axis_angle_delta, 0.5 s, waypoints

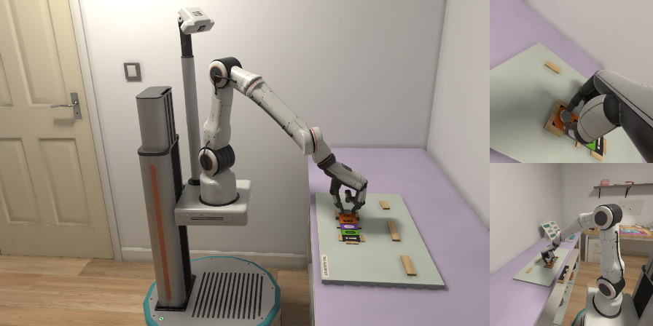R 552 -238 57, 1 -1 -100, 100 -3 1, 10, tips 15 45 176, 25 88 177, 10 63 99, -14 59 88, -31 57 79. Base. Camera 325 -1570 770, -9 92 -37, 100 8 -3

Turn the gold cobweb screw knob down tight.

position: 0.0 0.2 -0.1; rotation: 0.78 0.22 -0.59 0.2; gripper: 1.9; thumb: 0.6 -0.6 0.1; index: -0.3 0.6 0.0; middle: 0.0 0.0 -0.1; ring: 0.0 0.0 0.0; little: 0.0 0.0 0.0
base: 0.0 0.0 0.0
